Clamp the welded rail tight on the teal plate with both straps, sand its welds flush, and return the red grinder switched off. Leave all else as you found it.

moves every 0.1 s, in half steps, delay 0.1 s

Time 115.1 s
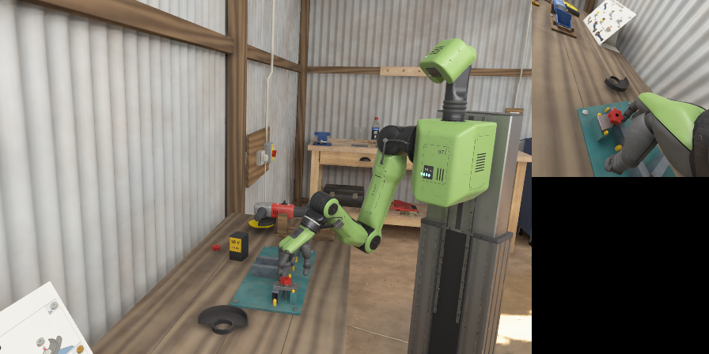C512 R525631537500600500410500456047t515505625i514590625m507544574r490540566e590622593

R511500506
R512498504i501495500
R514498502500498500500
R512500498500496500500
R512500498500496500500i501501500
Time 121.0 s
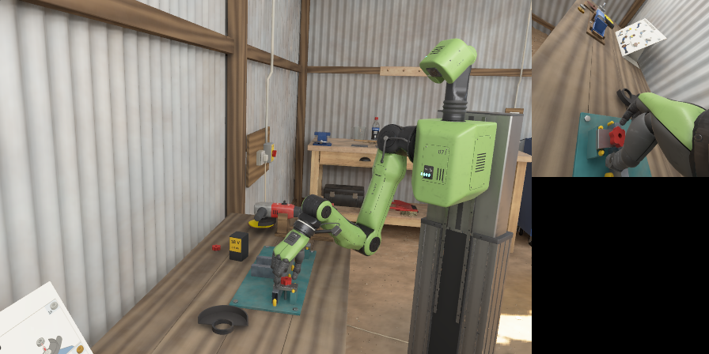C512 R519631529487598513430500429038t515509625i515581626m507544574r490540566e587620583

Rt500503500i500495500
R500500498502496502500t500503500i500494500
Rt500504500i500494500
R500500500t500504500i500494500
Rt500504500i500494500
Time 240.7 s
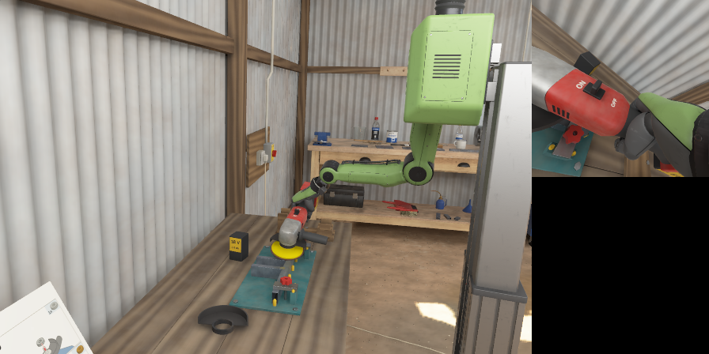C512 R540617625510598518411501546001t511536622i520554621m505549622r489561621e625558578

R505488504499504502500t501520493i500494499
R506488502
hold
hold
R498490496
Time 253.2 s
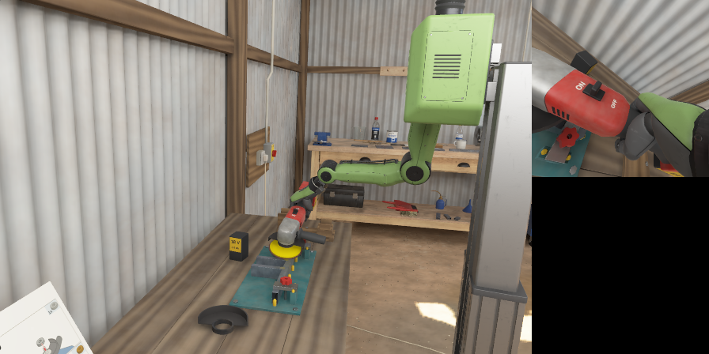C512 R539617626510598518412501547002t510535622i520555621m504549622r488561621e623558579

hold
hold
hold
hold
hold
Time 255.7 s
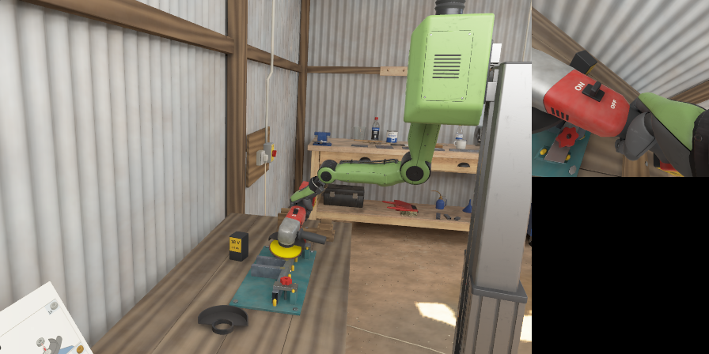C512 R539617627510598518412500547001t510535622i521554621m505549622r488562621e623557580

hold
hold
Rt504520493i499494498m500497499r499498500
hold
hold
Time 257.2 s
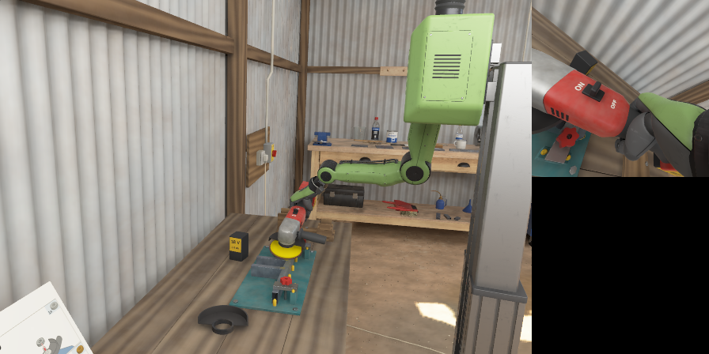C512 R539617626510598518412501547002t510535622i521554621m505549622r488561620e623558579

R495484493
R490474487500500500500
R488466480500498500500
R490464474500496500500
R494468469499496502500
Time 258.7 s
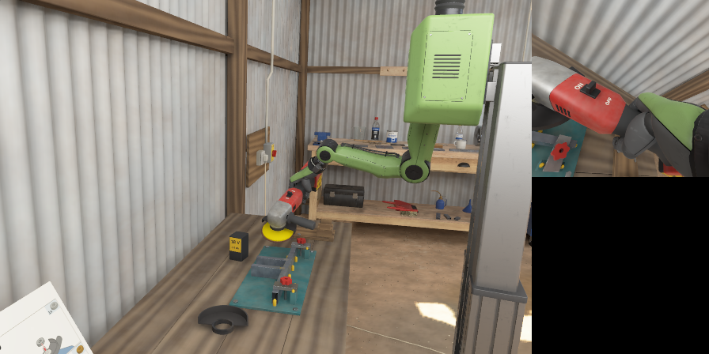C512 R537598626510599513418500557003t515537622i521560623m505550623r488560621e623557582

R493472525491528511500
R493470525491528511500
R493470528491528511500r500498499
R493472528491528511500
R496472528493528512500
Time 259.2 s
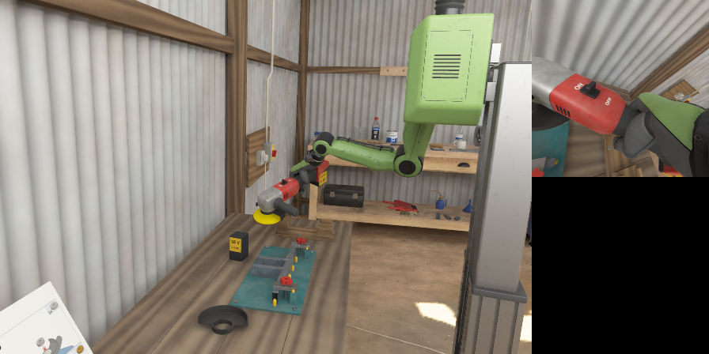C512 R537593638505600506438498578003t515537622i521560623m505550623r488558620e620553592

R496470528493528512500
R496470528493528512500
R495470526493526512500
R495470529494526513500
R495470529494528513500
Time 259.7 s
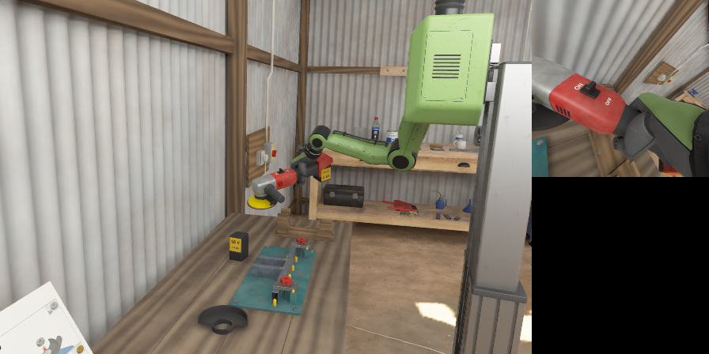C512 R537588648500600503458497591003t515537622i521560623m505550623r488558620e618550597

R498470529494528513500
R498470529494528513500
R496470528494526513500
R498468529494526513500
R498468529494528513500
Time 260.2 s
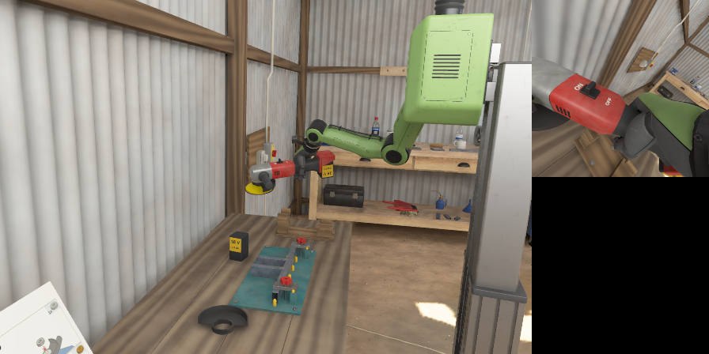C512 R538583659492600501483498599003t515537622i521560623m505550623r488558620e614546603

R498468529494528513500
R498468529496526515500
R499466530496526515500
R501468528496526515500
R500468526496524515500
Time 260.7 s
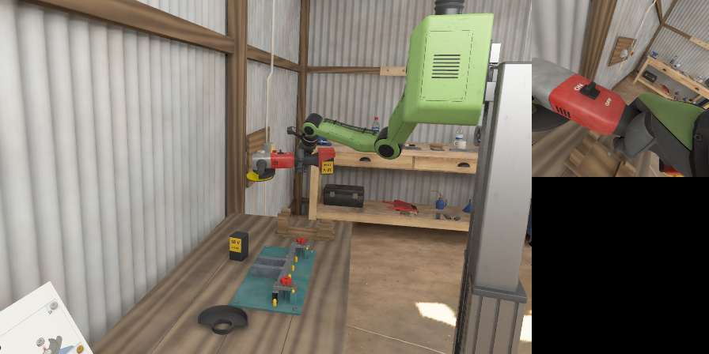C512 R538578669485599501509501600003t515537622i521560623m505550623r488558620e610542608

R500470520497520513500
R499474512499514512500
hold
R498484493
hold
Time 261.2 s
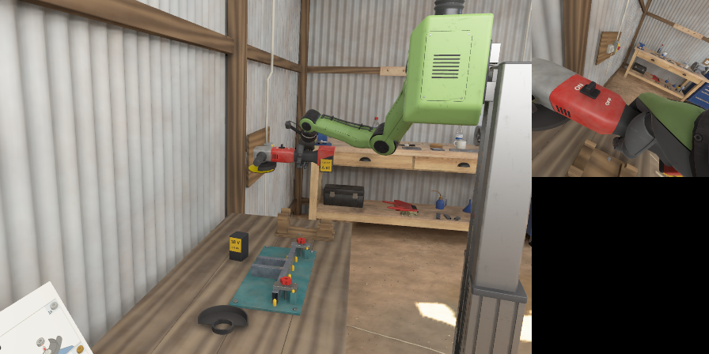C512 R539576674480598502523503597003t515537622i521560623m505550623r488558620e607539611

R498484493501498506500
hold
hold
hold
hold
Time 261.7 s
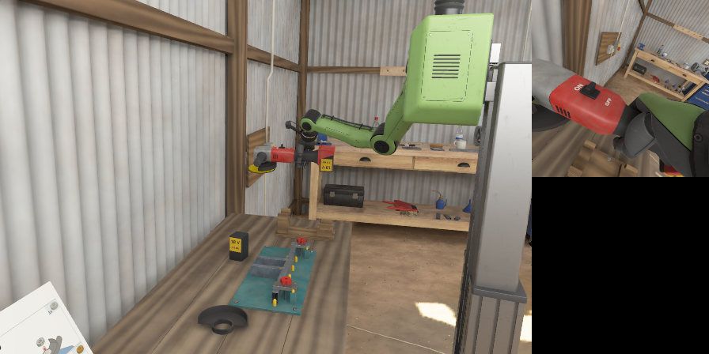C512 R539575674480598502523502597003t515537622i521560623m505550623r488558620e607539611

hold
hold
hold
hold
hold
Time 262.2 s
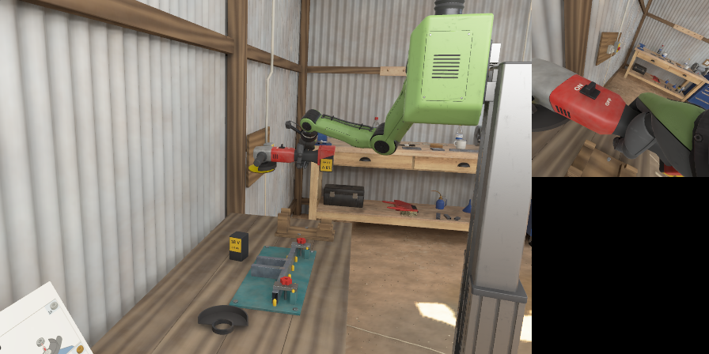C512 R539575674480598502523502597003t515537622i521560623m505550623r488558620e607539611

hold
hold
hold
hold
hold
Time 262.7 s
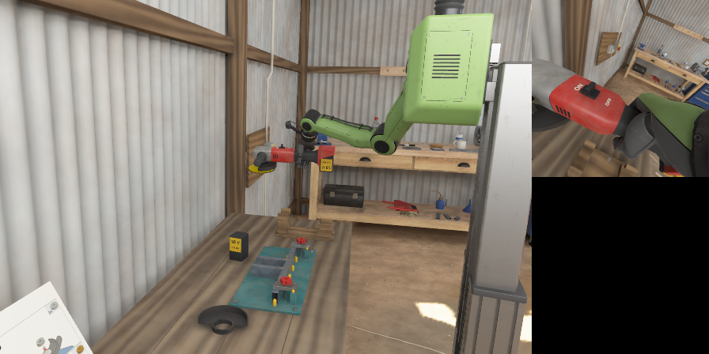C512 R539575674480598502523502597003t515537622i521560623m505550623r488558620e607539611

hold
hold
hold
hold
hold
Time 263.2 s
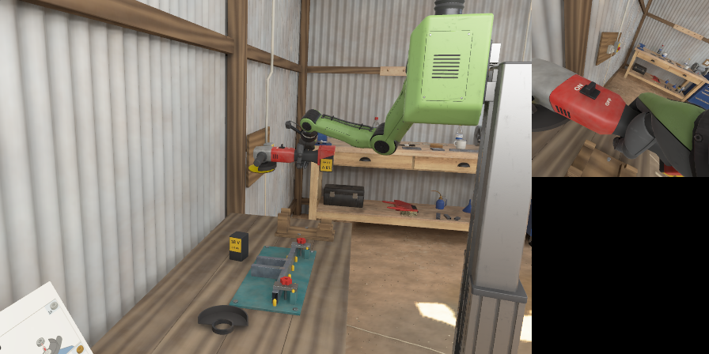C512 R539575674480598502523502597003t515537622i521560623m505550623r488558620e607539611

hold
hold
hold
hold
hold
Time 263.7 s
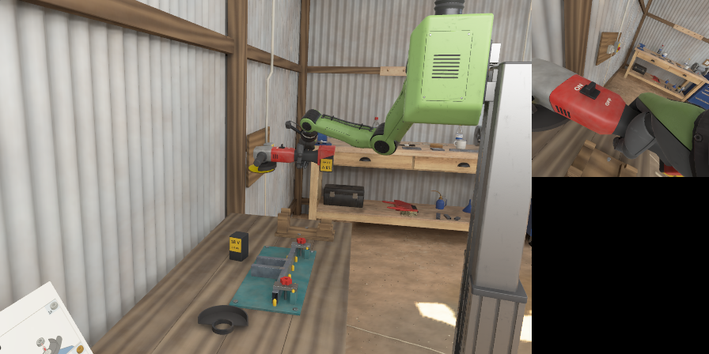C512 R539575674480598502523502597003t515537622i521560623m505550623r488558620e607539611

hold
hold
hold
hold
hold
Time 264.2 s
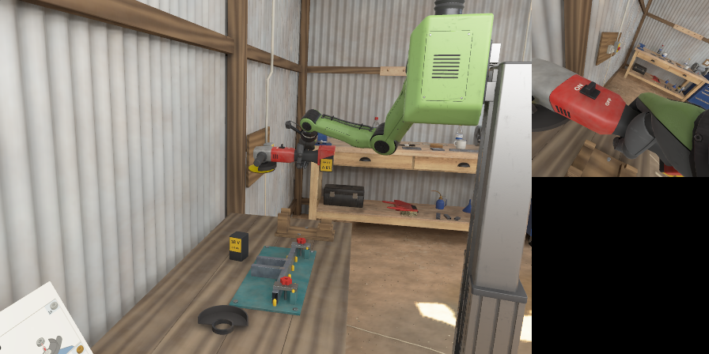C512 R539575674480598502523502597003t515537622i521560623m505550623r488558620e607539611

hold
hold
hold
hold
hold
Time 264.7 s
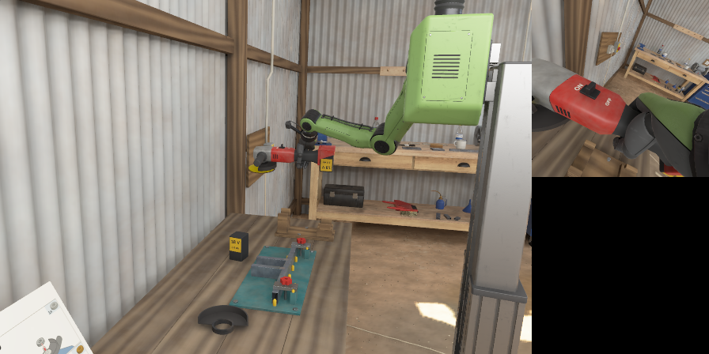C512 R539575674480598502523502597003t515537622i521560623m505550623r488558620e607539611

hold
hold
hold
hold
hold
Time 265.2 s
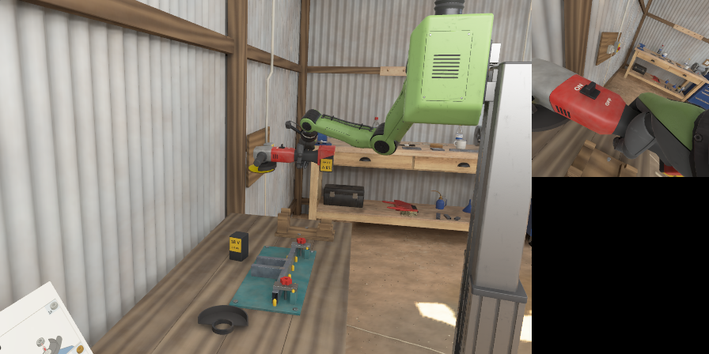C512 R539575674480598502523502597003t515537622i521560623m505550623r488558620e607539611

hold
hold
hold
hold
hold
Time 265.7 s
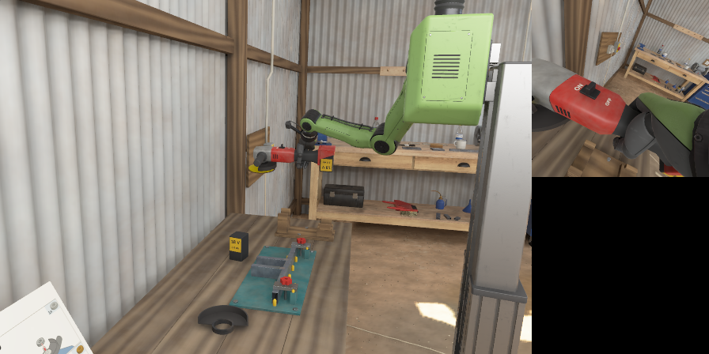C512 R539575674480598502523502597003t515537622i521560623m505550623r488558620e607539611

hold
hold
hold
hold
hold
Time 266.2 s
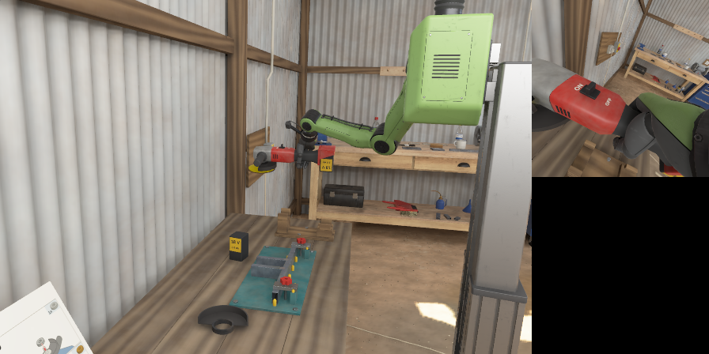C512 R539575674480598502523502597003t515537622i521560623m505550623r488558620e607539611

hold
hold
hold
hold
hold
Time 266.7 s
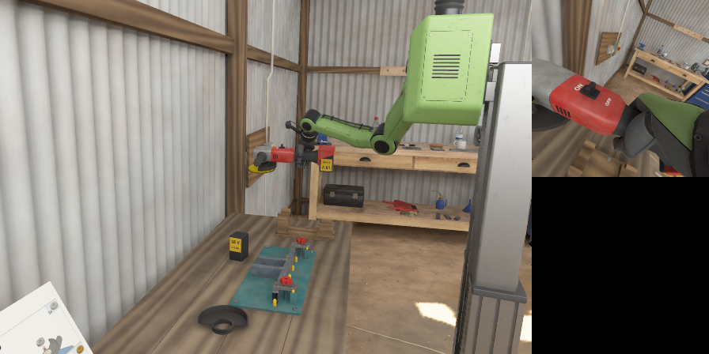C512 R539575674480598502523502597003t515537622i521560623m505550623r488558620e607539611

hold
hold
hold
hold
hold
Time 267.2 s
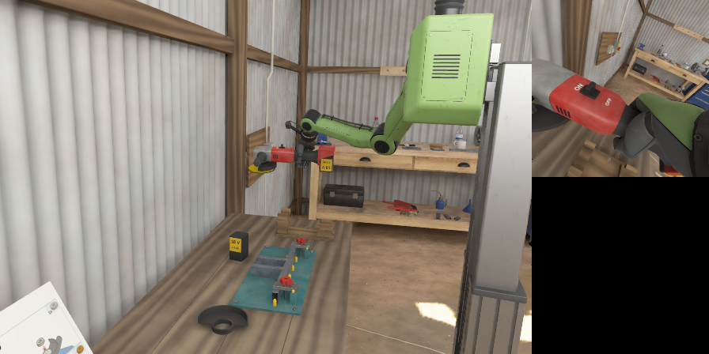C512 R539575674480598502523502597003t515537622i521560623m505550623r488558620e607539611

hold
hold
hold
hold
hold
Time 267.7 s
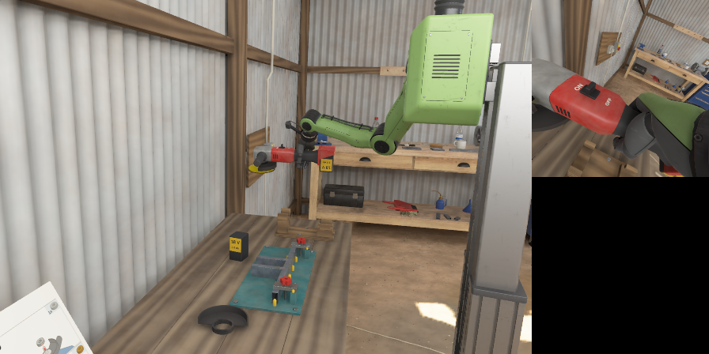C512 R539575674480598502523502597003t515537622i521560623m505550623r488558620e607539611

hold
hold
hold
hold
hold
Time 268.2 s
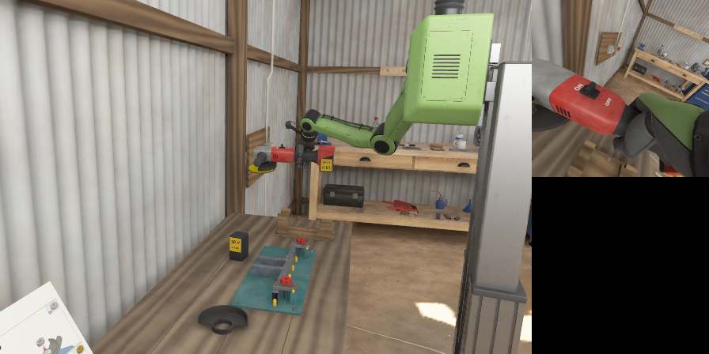C512 R539575674480598502523502597003t515537622i521560623m505550623r488558620e607539611

hold
hold
hold
hold
hold
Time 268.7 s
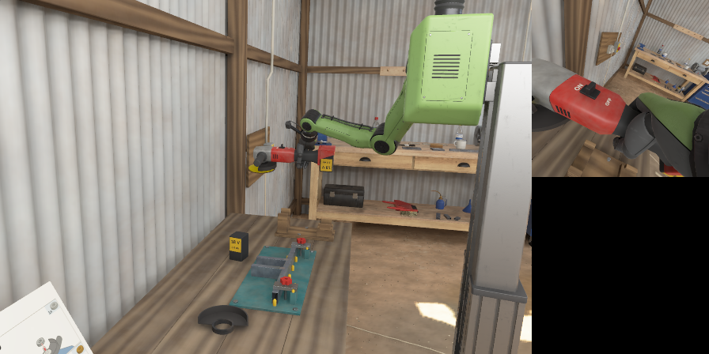C512 R539575674480598502523502597003t515537622i521560623m505550623r488558620e607539611

hold
hold
hold
hold
hold
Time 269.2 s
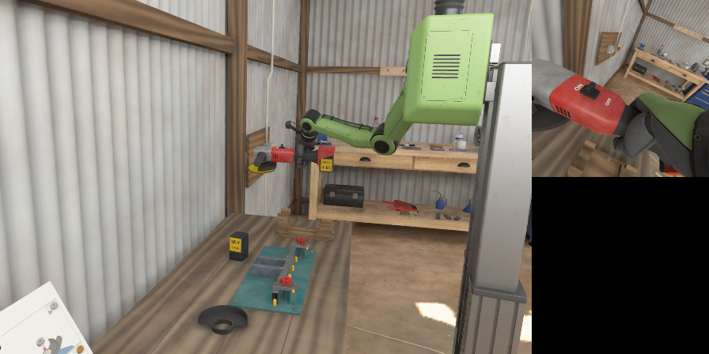C512 R539575674480598502523502597003t515537622i521560623m505550623r488558620e607539611

hold
hold
hold
hold
hold
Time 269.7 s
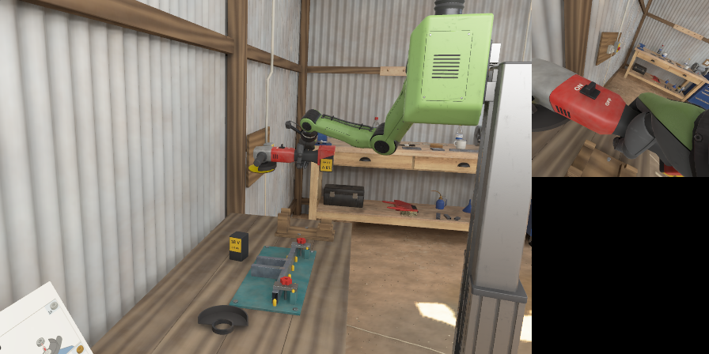C512 R539575674480598502523502597003t515537622i521560623m505550623r488558620e607539611

hold
hold
hold
hold
R496490492
